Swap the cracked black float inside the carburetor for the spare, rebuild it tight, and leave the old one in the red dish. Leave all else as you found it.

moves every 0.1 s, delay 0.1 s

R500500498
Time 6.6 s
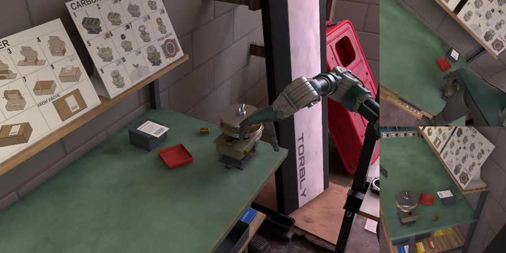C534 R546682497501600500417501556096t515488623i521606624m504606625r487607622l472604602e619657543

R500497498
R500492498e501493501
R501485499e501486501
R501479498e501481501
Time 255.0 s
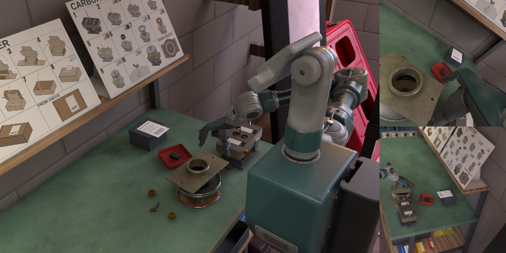C534 R512709524490599488421499561096t515490624i523599626m506604625r490540566l478539560e619647523

R472491465488502509500
R477493471490502507500
R484495478493502505500
R492497488497501503500
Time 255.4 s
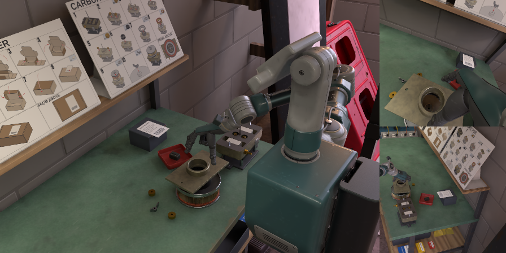C534 R500705511478594473423500564096t515490624i523599626m506604625r490540566l478539560e611647527

R498498495
hold
hold
R500506499
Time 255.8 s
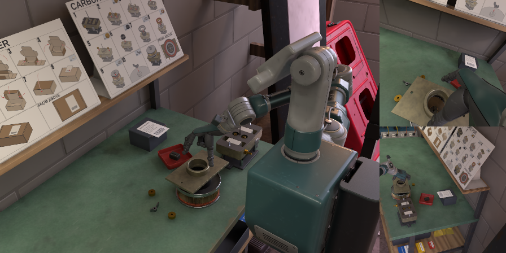C534 R499705509476593472423500564096t515490624i523599626m506604625r490540566l478539560e609647527

R500512498
R500514498
R500514499
R500514498
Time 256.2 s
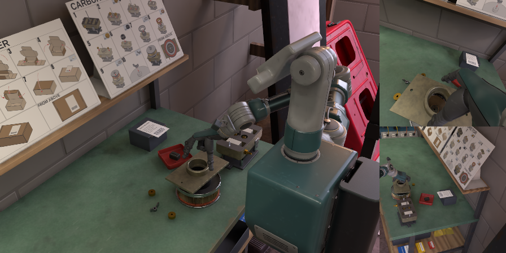C534 R499709509476593472423500564096t515490624i523599626m506604625r490540566l478539560e608648528

R500512498
R500507498
hold
hold
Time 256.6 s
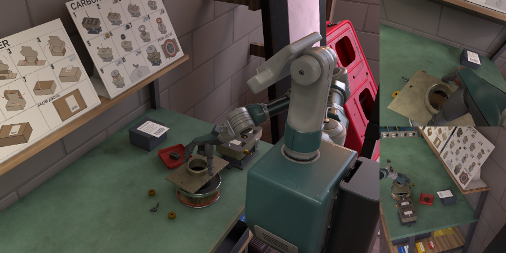C534 R499714509476593472423500564096t515490624i523599626m506604625r490540566l478539560e607649528

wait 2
Rt500504501i500503499m500498500
Rt500506501i500500499m500495500
Ri500500499
Rt500503500i500501499m500495500
Ri501504498m500495500
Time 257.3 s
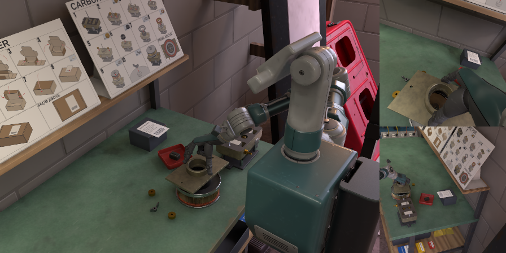C534 R499714509476593472423500564088t515495625i523596627m506600625r490540566l478539560e607649528

Ri501504498m500495500
Rt500495499i501509498m500495500
Rm500495500
Rm500495500
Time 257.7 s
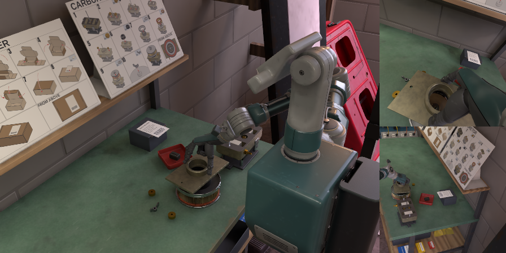C534 R499714509476593472423500564085t515496625i524596627m506594625r490540566l478539560e607649528

Rt500504501i500502499m500498500
Rt500522503i499493502m500491499r500500498l501501498
Rt501540501i499484503m500482498r500500497l501500497
Rt503551494i499478502m500476495r500500497l501500497
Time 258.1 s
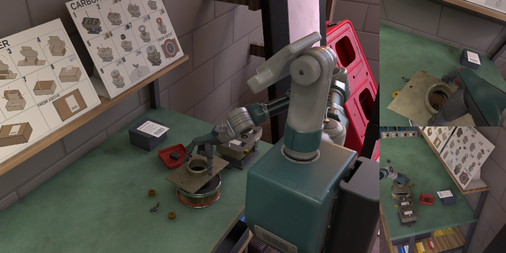C534 R499714509476593472423500564081t515499626i524598627m506591625r490540566l479539559e607649528

Rt503546494m500474495r500500497l501500497
R500497499t503546492i499482501m500472494r500500497
R500486499r500500497l500500498
R500472499r500500497l500500498
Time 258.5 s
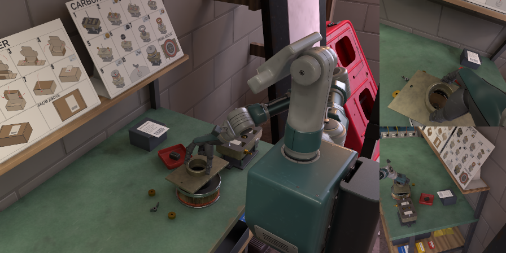C534 R499714509476593472423500564072t516505626i524592628m506591625r491540562l479539556e607649528

R501458499t502545493l500500498
R504448502r500501497l500501498
R512451512500499500500
R521460524500498500500
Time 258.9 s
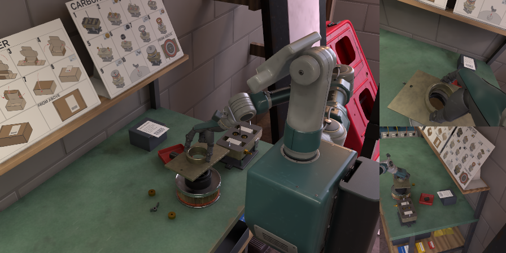C534 R500698509476593472423500564072t515505626i524592628m506591625r491540559l479540553e611646527

R528470534500498500500r499501499l500501499
R531478538500498500500
R532482539500498500500
R532482539500497500500r500501499l500501499
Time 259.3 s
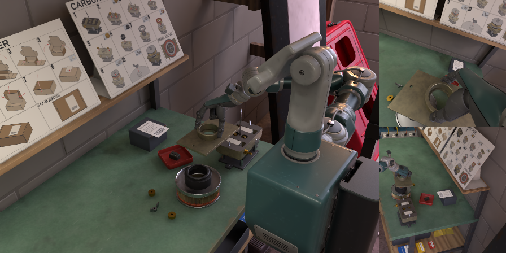C534 R511685523477593471422500562072t515505626i524592628m506591625r490541557l478541552e624646519

R532482538
R532482538501498500500
R532483538501497500500e508505492
R532485539500497500500e505504495
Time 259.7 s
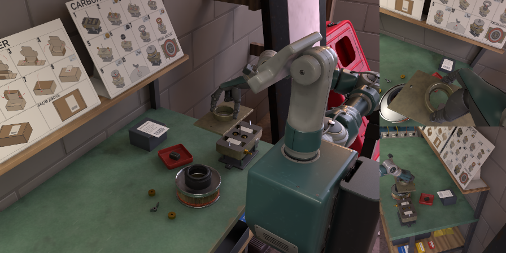C534 R524678541478593470419500559072t515505626i524592628m506591625r490542556l478542551e632648514

R531497537500498500500e503503496
R528512533501498500500e503502496
R519531522e502502497
R509544511e503502497
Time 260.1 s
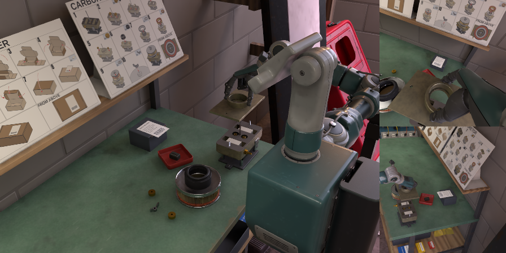C534 R537678557478593469417500556072t515505626i524592628m506591625r490542556l478542551e634649512

R503550502500500499500e501502498
R501548499
R499537498
R500526498
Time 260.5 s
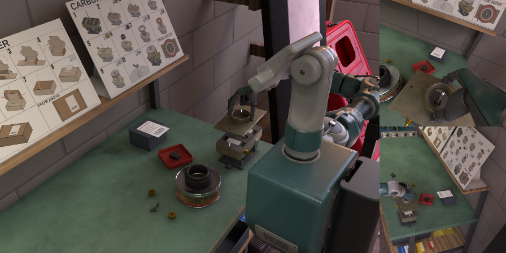C534 R540699561479593468417500555072t515505626i524592628m506591625r490542556l478542551e634650511

R500512498
hold
hold
hold
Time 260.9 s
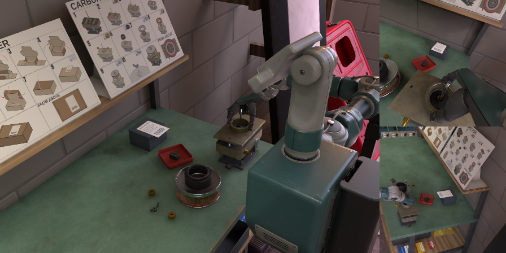C534 R540707560479593469417500556072t515505626i524592628m506591625r490542556l478542551e634650512

hold
hold
R499497498
hold
R500497498
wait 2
R502499497502501501500
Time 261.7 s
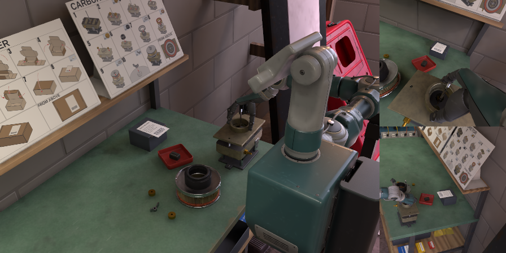C534 R540706560479593469417500556072t515505626i524592628m506591625r490542556l478542551e634650512

R503502497504501501500
R502504497503501501500
R501505498
hold
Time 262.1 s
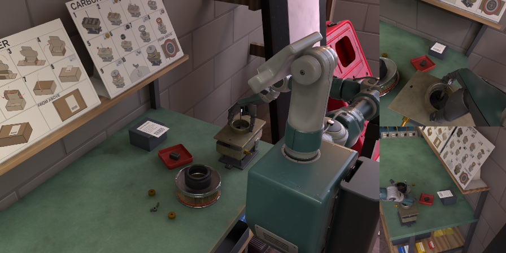C534 R540708560478593472418497557072t515505626i524592628m506591625r490542556l478542551e635650510

hold
hold
hold
R501502498
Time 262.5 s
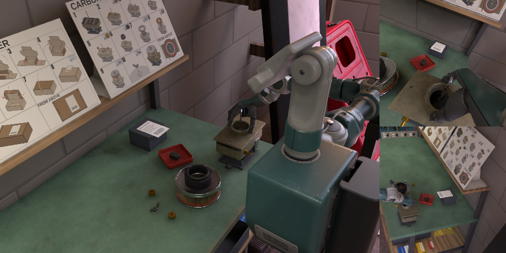C534 R540709560478593472418497557072t515505626i524592628m506591625r490542556l478542551e635650510

R501506498
R500508498
R500506498
R501502498
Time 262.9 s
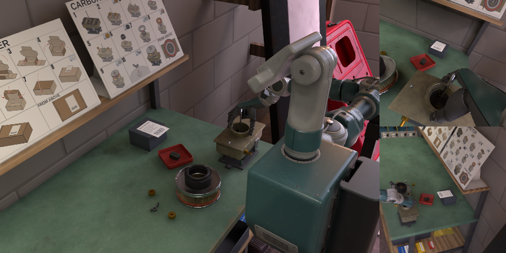C534 R540712560477593472418497557072t515505626i524592628m506591625r490542556l478542551e635650511

R501499498
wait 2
R500501498t501523500i499491501m500485499
Rt499500500i500499500m500499500
Rt500499500i500501500m500501500
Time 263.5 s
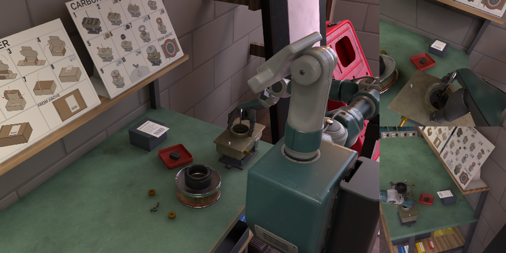C534 R540713560477593472418497557072t515505626i524592628m506592625r490542556l478542551e634650511

Rt500499500i500501500m500501500
Rt500499501i500501500m500501500
Rm500501500
hold
hold
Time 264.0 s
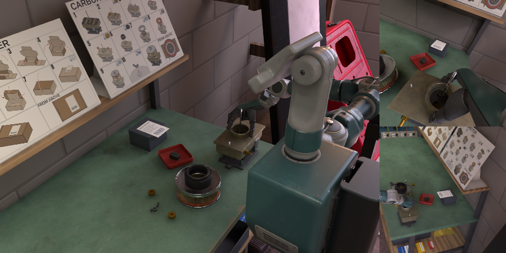C534 R540713560477593472418497557079t515501626i524595627m506595625r490542556l478542551e634650511

R500495498
R500489498
R500486498
R501486498t500501500i500499500
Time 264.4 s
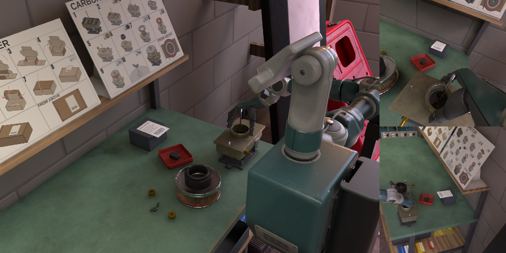C534 R540711560477593472418497557078t515502626i524595628m506595625r490542556l478542551e635650511

R501489498t500498500i500501500m500503500r500499502l500499501
Rt500494499i500504499m500506500r500497503l500500503
Rt500493499i500505499r500499506l500499504
Rt500494499i500504499l501497504
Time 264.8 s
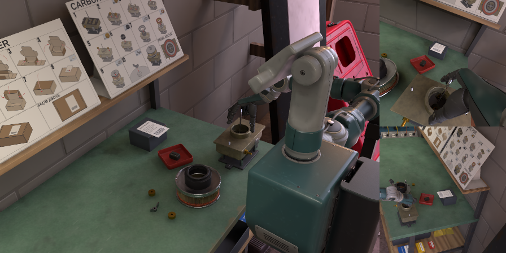C534 R541707560477593472418497557085t515498626i524597627m506599626r490540559l478541553e635650510

Ri500503499r500500503l501498505
R500492498t500502499i500499499m500495500r500500505l501499505
R500480498t500509500i500493499m500489500r500500504
R494471495501499500500t500510500m500488500
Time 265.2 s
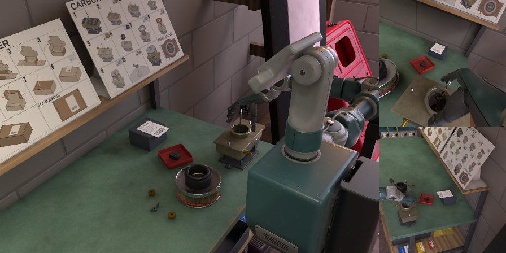C534 R541705560477593472418497557086t515496625i524596627m506598625r490540565l479539559e635650510

R483468488502496499500t499510500i500496498m500488500
R471478481503493499500t499510500i500494499m500488500
R461495475505491498500t500509500i500489500m500488500
R456508472505490498500t500509500i500488500m500490500
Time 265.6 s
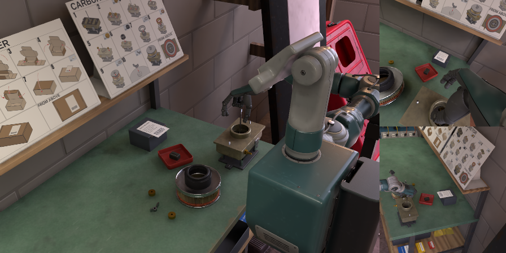C534 R532695555480595474414496551061t515509625i524588625m506582626r490540566l479539560e633649512

R454512471505489498500t500508500i500488500
R455513470506489499500t500502499i500498499m500497499l500500499
R455512470506490499500t501518497i499491499m500489497r500500498l500500498
R456511470505490498500t500502500i500497500m500499500r499500500l500500499
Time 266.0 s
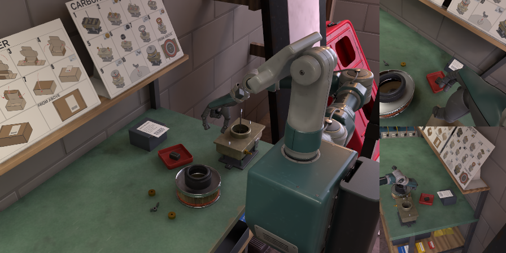C534 R513701543487597480407495535043t515517624i524577625m506573625r490540566l479539560e622647521

R455511470505489498500t501510498i499494499m500496499r500500499
R455512470506490499500t500495501i500501501m500505502r500500501l500500501
R456512471506490499500
R456512470505490499500m500504501
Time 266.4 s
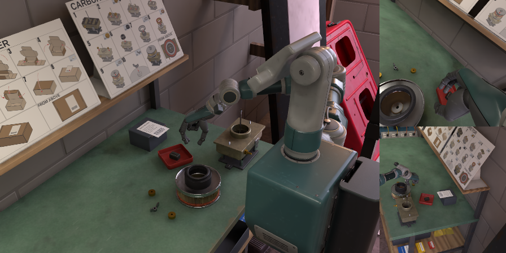C534 R493706531493599486402496520033t516524624i523573625m506571625r490540566l479539559e604647529

R456512470505490498500
R456512470506489498500
R456512470506489499500
R457514471506490499500
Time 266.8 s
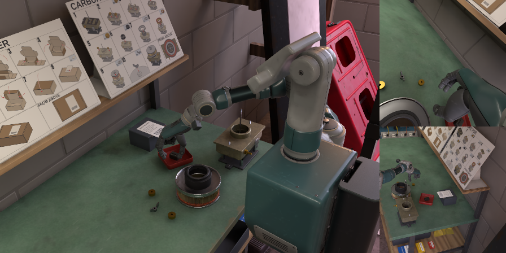C534 R474712519498600493400498503038t515521625i523574626m506573625r490540566l478539560e583649534

R459518472505491499500
R468527478504493499500e452485495
R481538486503496500500e465490494
R492538495502498501500e482508496
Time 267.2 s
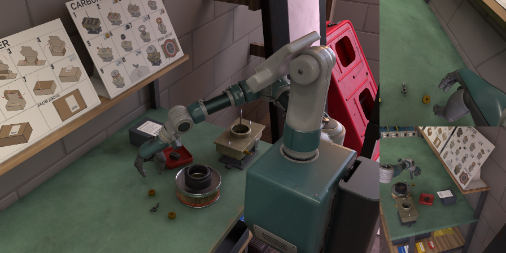C534 R459722509500600500400500491038t515521625i523574626m506573625r490540566l478539560e560648532

R500535497500499500500
R501520500
R501509498
hold
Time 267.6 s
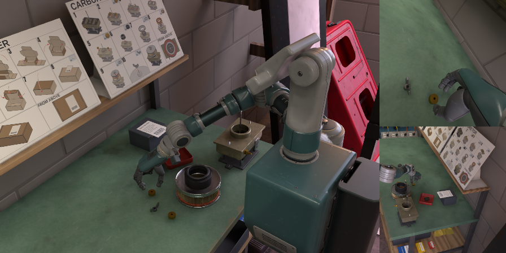C534 R458734508500600500401500490038t515521625i523574626m506573625r490540566l478539560e555653531

R500499498
hold
R500504499
R500511498
R500516498
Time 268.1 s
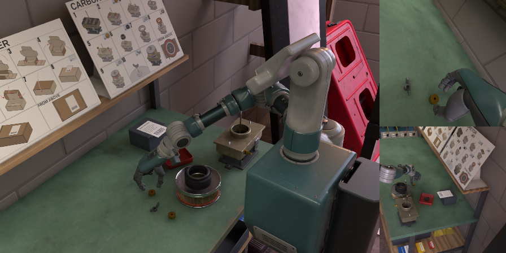C534 R458735508500600500401500490038t515521625i523574626m506573625r490540566l478539560e555653531

R500517498
R500513498
R500506498
hold
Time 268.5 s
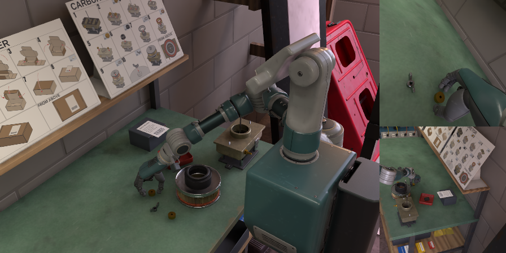C534 R458742508500600500401500490038t515521625i523574626m506573625r490540566l478539560e553657530

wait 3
R501500499
hold
hold
R501500498
hold
hold
Rt500506500i500493500m500495500
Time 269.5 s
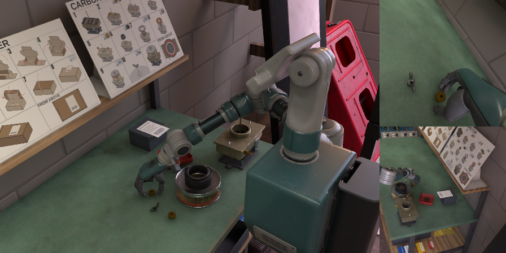C534 R458742508500600500401500490038t515521625i523574626m506573625r490540566l478539560e553658530

hold
Rt500506500i500493500m500495500
Rt500505500i500493500m500495500
Rt500505500i500493500m500495500
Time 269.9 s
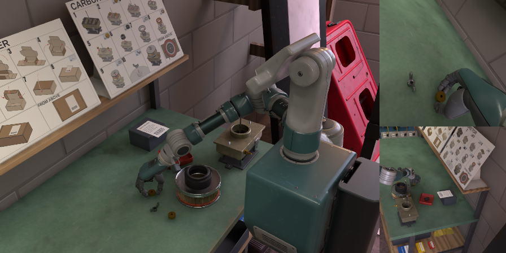C534 R458742508500600500401500490025t515527625i523566626m506568625r490540566l478539560e553658530

Rt500505500i500493500m500495500
Rt500500499i500498499m500495500
Rm500495500
Rm500495500
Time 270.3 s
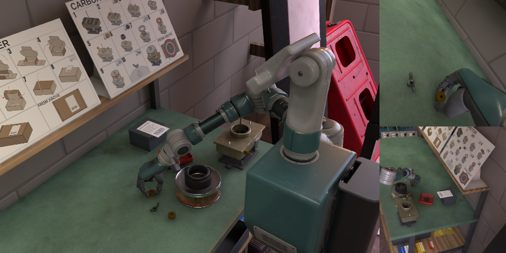C534 R458742508500600500401500490020t515527625i524563626m506562626r490540566l478539560e553658530

Rt500505499i499496499m500499499
Rt501513497i499493498m500497497r500500498l501500498
Rt501517496i499491498m500495497r500500497
R500493498l501500497
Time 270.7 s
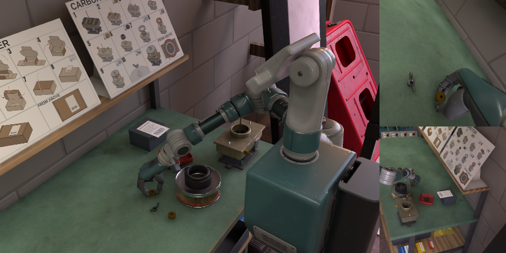C534 R458743508500600500401500490018t515528624i524562626m506560625r490540565l479539559e553658530

R500481498m500494498r500500497
R506470503500498500500t502515496i498490497r500500497l501500497e509480504
R515464510501494500500m500493497r500500497
R525466517501491500500t502517495r500500497l500500498
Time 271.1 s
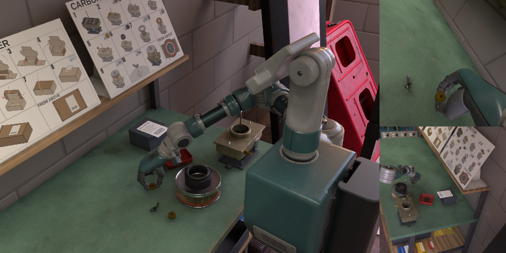C534 R459733509500600500401500487017t514529624i524561626m506560625r490540561l479539555e555653531

R534471522500488500500t503519494i498489496m499492496r500501497l500500498
R537475526500486500500t503520494i498488496l500500498
R538476526500485499500r500501498l500501498
R537476526500485499500m500492497
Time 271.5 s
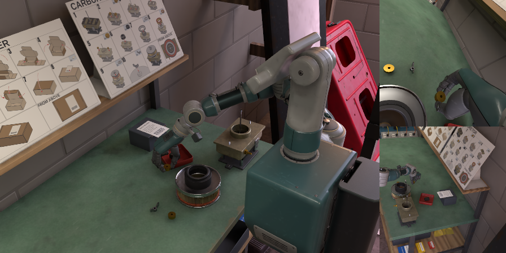C534 R474721520499600501405500470016t514529624i524561626m506560624r490541558l479539553e572648534

R537476526500485499500r499501498
R538476526500485499500e528498498
R538476527500485499500r500501499l500501499e525496497
R538476527500485500500e521498497
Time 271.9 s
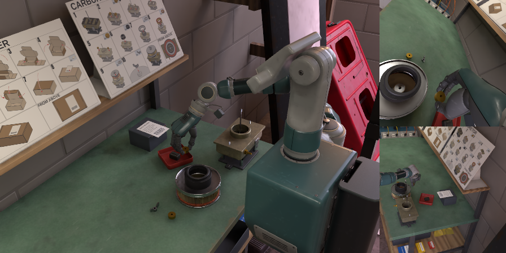C534 R490711532500600500414500449016t515529624i524561626m506560625r490542556l479540552e587648533

R538476526500485499500e518497496
R538476526500485499500e514496497
R538476526500485499500e509496498
R538476526500486499500e508497498
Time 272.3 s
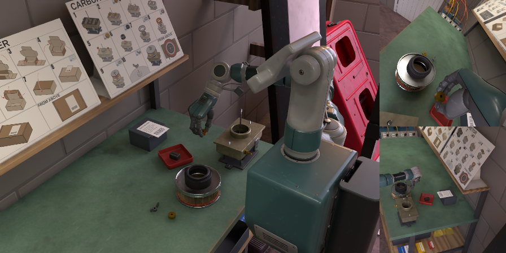C534 R506701544499600500427499431016t515529624i524561626m506560625r490542556l478541551e595646532

R538476527500486499500e503494499
R538476527500485499500
R538475526501485499500
R538476526501485498500
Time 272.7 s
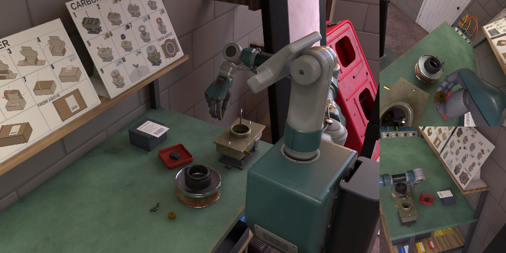C534 R522690556499600500444499417016t515529624i524561626m506560625r490542556l478541551e598644531

R538476526500485498500
R534479523500487499500
R528484518500489499500
R523488514501491498500t504520494r499501500l500501500
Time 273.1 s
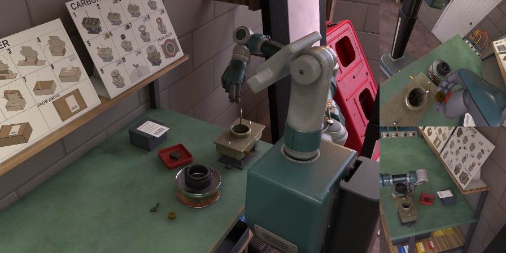C534 R537681567498600500462499407016t515529624i524561626m506560625r490542556l478541551e597641531

R521490514501491498500e488483500
R524501517500490499500e484475500
R528513519501489499500e481479502
R523529515501492499500e484494502
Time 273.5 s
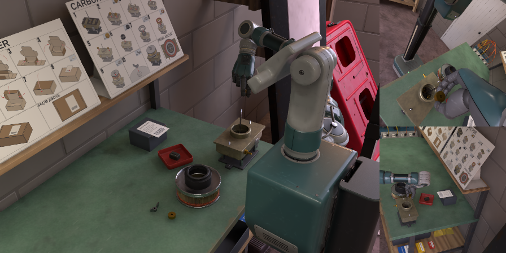C534 R547680575499600499476499403016t516529624i525561626m506559625r490543556l478542551e592635532

R512542507501496499500e491510502
R504549501e493519504
R501548498e494524505
R500539497i497488495m500494497
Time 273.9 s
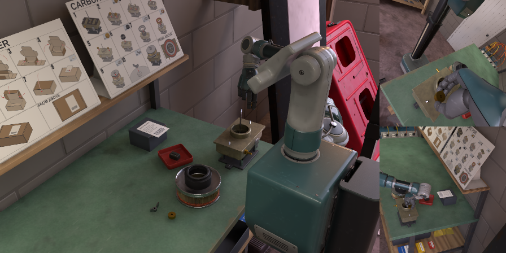C534 R552698579500600500482500402016t516529624i525561626m506559625r490543556l478542551e589637532

R501528498
R500514498
R500504497
hold
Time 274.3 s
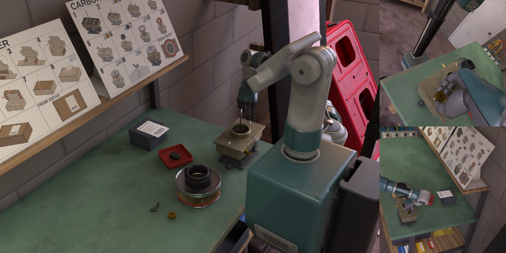C534 R552709579500600500482500402017t516529624i524561625m507559625r490543556l478542551e588643533

hold
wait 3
R500498497
hold
hold
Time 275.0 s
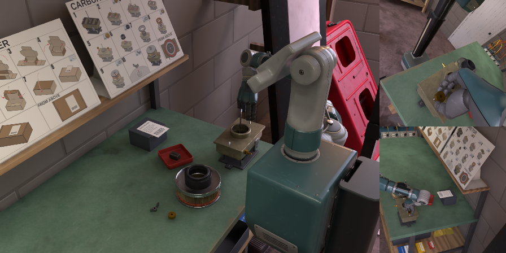C534 R552709578500600500482500402017t516529624i524561625m507559625r490543556l478542551e588643533

R500499498t501520493m499494498
hold
R500500498
R499502497498500498500
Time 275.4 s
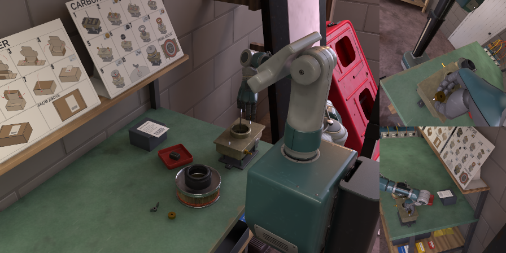C534 R552709578500600500482500402016t515529624i524562626m506560625r490543556l478542551e588643533

R499504497498500497500
R499505498
R501506498
R501505498500500500500
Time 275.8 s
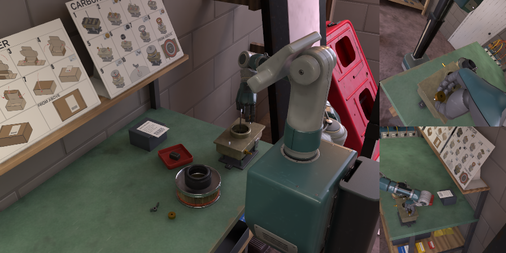C534 R551711578503600498482499402016t515530624i524562626m506560625r490543556l478542551e585644533

R500504497
R500502497
hold
hold
